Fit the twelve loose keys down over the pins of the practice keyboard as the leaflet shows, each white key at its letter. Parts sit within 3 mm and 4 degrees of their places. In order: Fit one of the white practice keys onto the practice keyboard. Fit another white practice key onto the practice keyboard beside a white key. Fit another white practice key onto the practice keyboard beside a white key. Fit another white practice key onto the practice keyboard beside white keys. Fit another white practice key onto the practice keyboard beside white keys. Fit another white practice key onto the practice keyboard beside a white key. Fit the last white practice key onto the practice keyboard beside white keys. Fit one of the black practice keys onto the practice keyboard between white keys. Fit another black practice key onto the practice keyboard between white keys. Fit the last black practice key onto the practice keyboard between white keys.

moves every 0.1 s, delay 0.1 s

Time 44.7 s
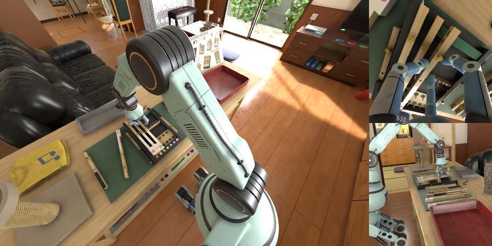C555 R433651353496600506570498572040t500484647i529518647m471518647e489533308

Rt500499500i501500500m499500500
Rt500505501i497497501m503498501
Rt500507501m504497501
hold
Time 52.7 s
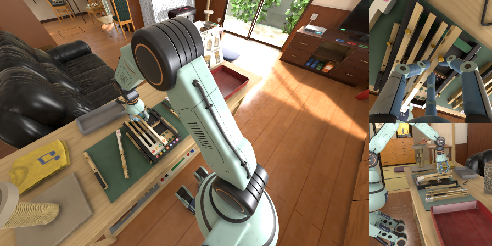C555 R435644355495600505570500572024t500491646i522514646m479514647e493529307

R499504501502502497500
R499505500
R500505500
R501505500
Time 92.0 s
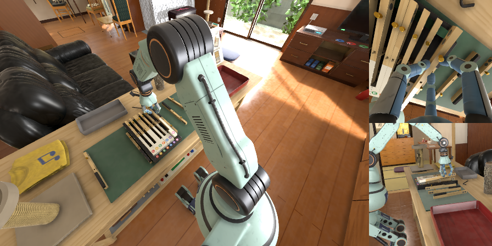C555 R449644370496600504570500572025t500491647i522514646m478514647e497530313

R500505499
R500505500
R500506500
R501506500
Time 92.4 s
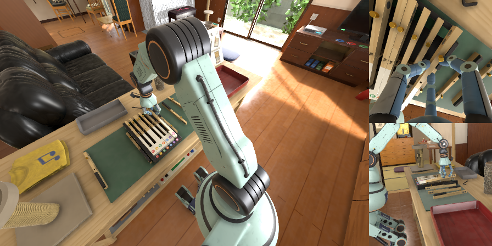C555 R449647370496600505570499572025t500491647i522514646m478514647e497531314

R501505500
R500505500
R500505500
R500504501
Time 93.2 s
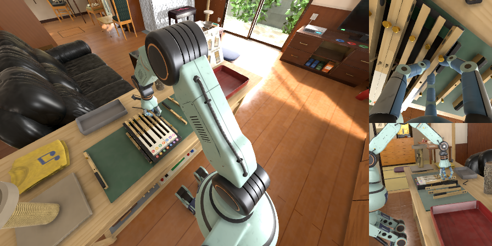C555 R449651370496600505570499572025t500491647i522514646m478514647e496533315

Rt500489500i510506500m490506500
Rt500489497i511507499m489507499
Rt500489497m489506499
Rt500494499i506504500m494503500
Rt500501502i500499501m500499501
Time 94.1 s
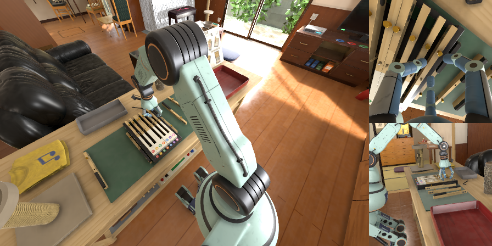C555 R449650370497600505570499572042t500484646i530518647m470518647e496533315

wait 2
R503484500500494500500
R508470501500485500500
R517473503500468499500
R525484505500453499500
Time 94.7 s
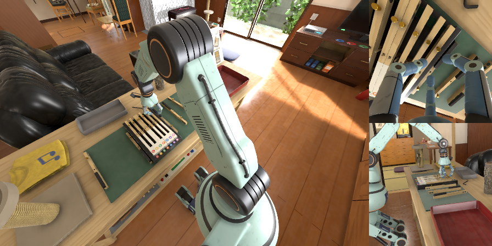C555 R451644370496600504561499579040t500484646i530518647m470517647e498529313

R527493506499447499500
R526498505500445498500
R525500505500444498500
R524500505500445498500
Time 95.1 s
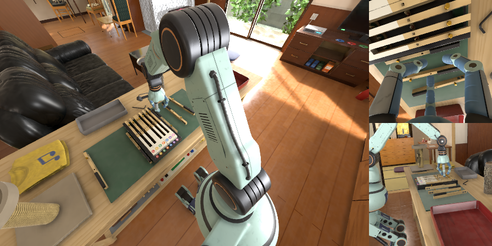C555 R462639372495600500489499599040t500484646i530517647m470517647e504526313

R523500505501445499500
R522500504501444499500
R523500504501445498500
R523502504501445498500
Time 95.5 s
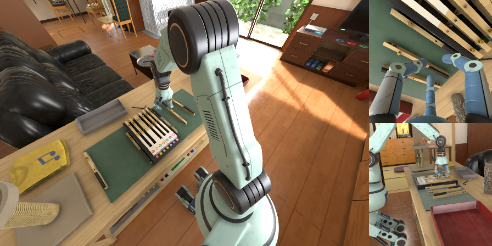C555 R472639375497600498418499558040t500484646i530517647m470517647e508525314

R523505505501445499500
R523510505501444499500
R518520503502445499500
R512528502501449499500
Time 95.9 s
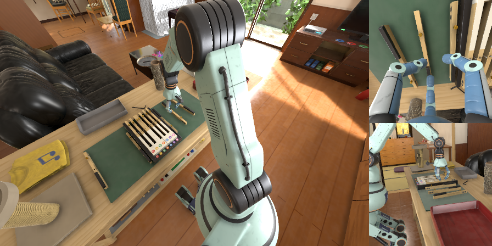C555 R483642377500600498403499477040t500484646i530517647m470517647e510525315

R506529501501464499500
R502525501501482500500
R500514500
R500505500500499500500
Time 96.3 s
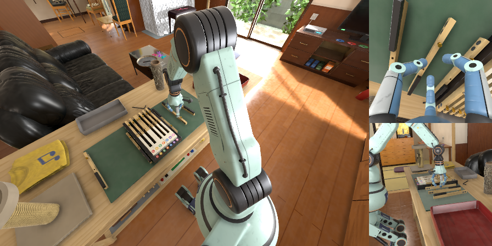C555 R486654377501600499429500430040t500484646i530517647m470517647e509529320

hold
hold
Rt500498500i493496500m507496500
hold
hold
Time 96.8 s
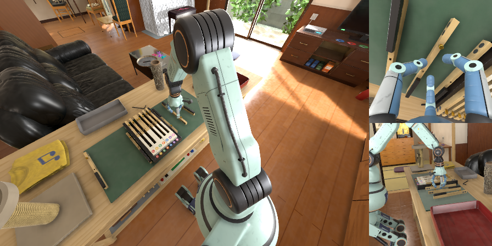C555 R486655377501600499430500429039t500484646i529517647m471517647e509530321

hold
hold
hold
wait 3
R499507500
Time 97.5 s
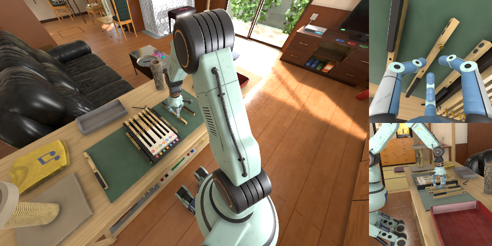C555 R486655377501600499430500429031t500482646i523513647m477513647e509530321

R499514500500499499500
R499516500
R499513500500500500500
R500507500
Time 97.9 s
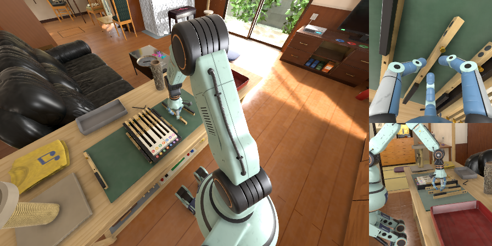C555 R486660377502600499430501428031t500482646i523513647m477513647e507532323

hold
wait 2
Rt500508500i495497500m505497500
hold
hold
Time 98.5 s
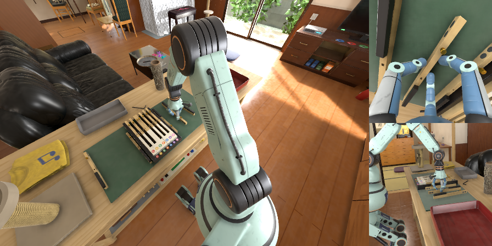C555 R486661377501600499430500429031t500482646i523513647m477513647e507533324

Rt500507500i497497500m503498500
Rt500510498i496496499m504496499
Rt500513497i495494498m505495498
Rt500514494i494493497m506493497
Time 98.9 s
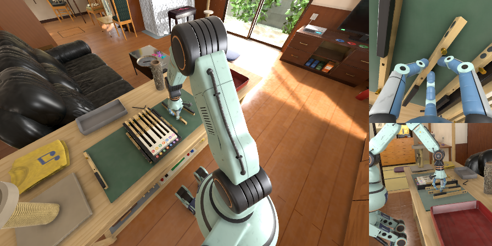C555 R486661377501600499430501429022t500488649i519512647m481512648e507533324

Rt500515492i494491496m506491496
Rt500515489i493489495m506489495
hold
hold
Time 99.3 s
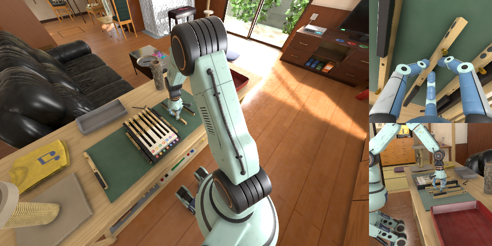C555 R486661377502600499430501429020t500490647i518513647m482513647e507533324

hold
R500485500
R500468499500501500500
R496454497500507500500
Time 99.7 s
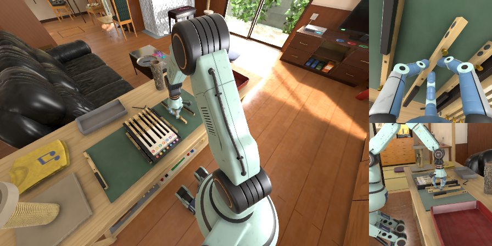C555 R486657377501600499430500429020t500489646i518512647m482512647e508532323

R490450494500515500500
R480464490499530500500
R472481486499543500500
R470493485498549500500
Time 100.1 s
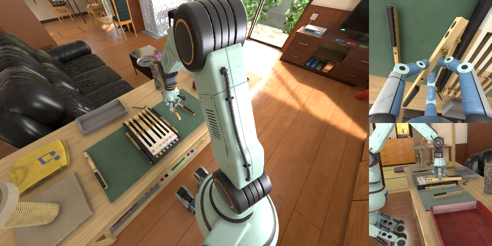C555 R479639374501600499410501457020t500489646i518512647m482512647e510524313

R473499487499549501500
R474501487499550501500
R476501487499550501500
R477500488499550501500
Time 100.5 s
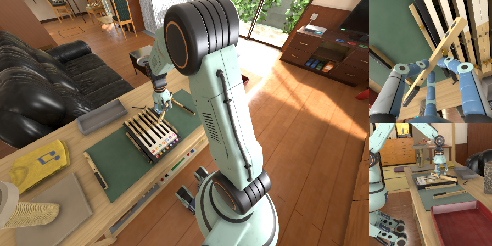C555 R467639367500600498405501531020t500489646i518512647m482512647e506523311

R477500488499549502500
R477500488499549502500
R477500488500549501500
R476500488500550501500
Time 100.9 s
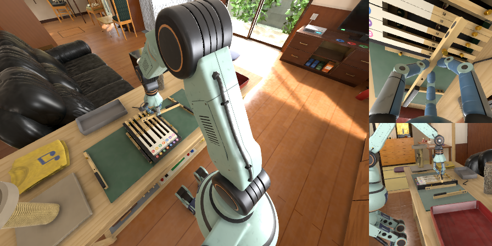C555 R458639363497600498444500583020t500489646i518512647m482512647e503524309

R476500487499550501500
R474500486499550501500
R472501486500549501500
R468502484500547501500
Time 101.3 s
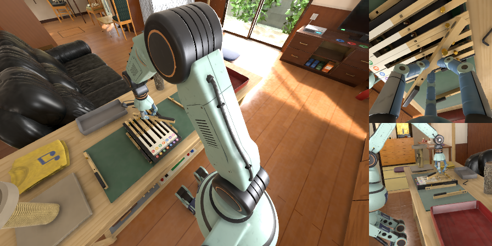C555 R446639356497600501526500597020t500489646i518512647m482512647e499525306

R466505483500543501500
R474511486500527501500
R485515492500510501500
R494510497
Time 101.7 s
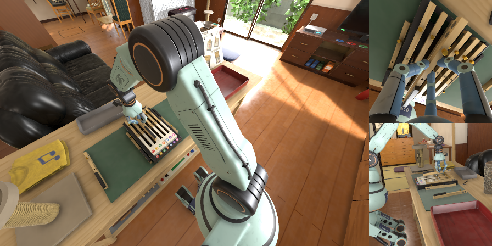C555 R434643350497600503570500572020t500489646i518512647m482512647e493528305

hold
hold
hold
R500500500
R499502499502500498500
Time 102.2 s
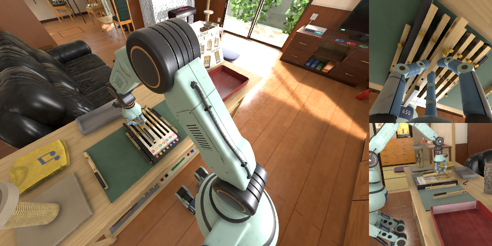C555 R433644349497600503570500571020t500489646i518512647m482512647e491529305

R498504499503500496500
R498505500
R500504500501500499500
R501504500
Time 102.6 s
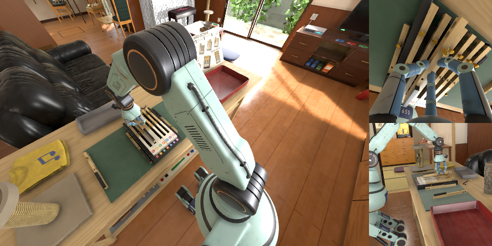C555 R432646349500600506570496571020t500489646i518512647m482512647e489530305

R500505500
R500505500
R500505500
R500505500501500501500
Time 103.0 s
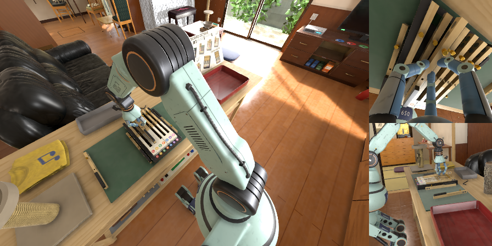C555 R433648349501600506570495571020t500489646i518512647m482512647e489531306

R500505500
R500504499501500501500
hold
hold
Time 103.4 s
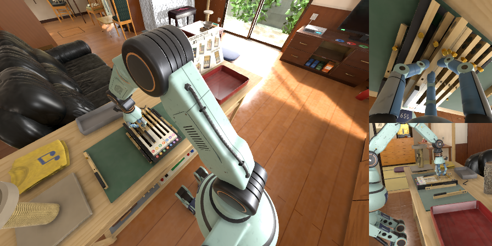C555 R433650349499600508570495571020t500489646i518512647m482512646e488532306

Rt500499500i502501500m498501500
Rt500490500i506503500m494503500
Rt500487499i509505500m491505500
Rt500489497i509505499m490505499
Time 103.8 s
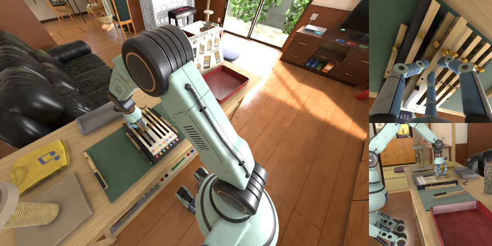C555 R432650349499600508570495571024t500486647i519513647m481513646e488532306

Rt500497500i502501500m497501500
Rt500504501i498498500m502498500
Rt500506502i497497501m504496501
Ri498497500
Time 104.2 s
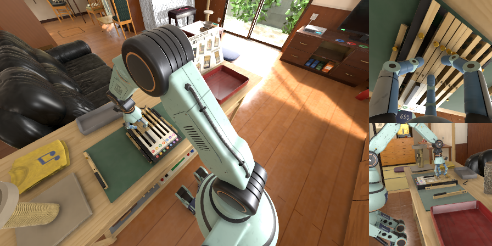C555 R432650349499600508570495571041t500477645i526517646m473517646e488532306

hold
hold
hold
R506489506
R514479514
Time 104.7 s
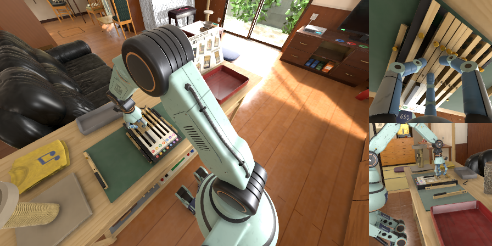C555 R432650349499600508570495571031t500482647i523514646m477513647e488532306

R526484527499499500500
R536493538499498500500
R540498542499498500500
R540500542498498499500
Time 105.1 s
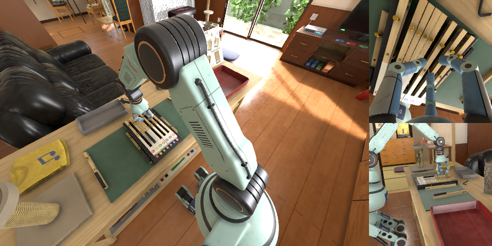C555 R443644360499600507569496572031t500482647i523513646m477513647e495528309

R541500543498498499500
R542500543499498499500
R541500542499498499500
R541500543498498499500
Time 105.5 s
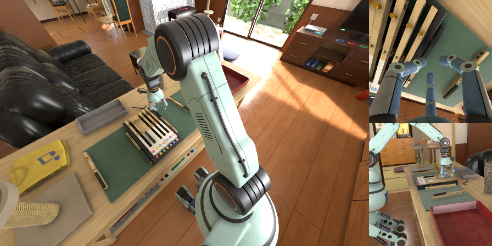C555 R461644379499600504567498574031t500482647i523513646m477513647e501531317

R540500543
R541503542499499499500
R535512535499498499500
R526521527
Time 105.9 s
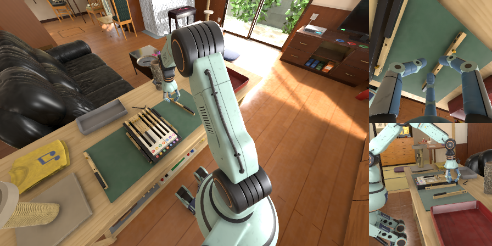C555 R477644396499600501565500576031t500482647i523513646m477513647e507537328

R514524515
R505522505
R501513501
hold
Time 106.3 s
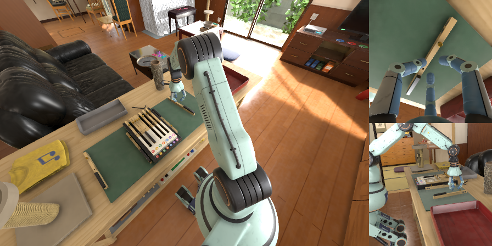C555 R486653406500600500564500577031t500482647i523513646m477513647e509544335

hold
R499500500
hold
hold
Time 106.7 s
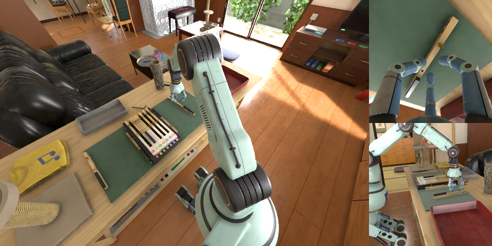C555 R486655406500600500564500577031t500482647i523513646m477513647e509545336

R499507500500499501500
R499513500499499501500
R499515500499499501500
R499513500
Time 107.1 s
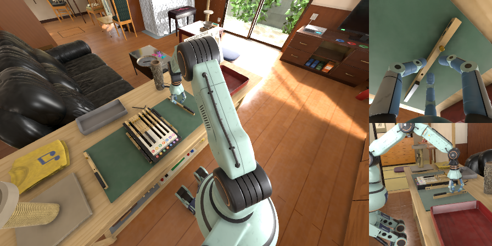C555 R486659406499600499563501577031t500482647i523513646m477513647e509547337

R500507499
hold
R500500500
hold
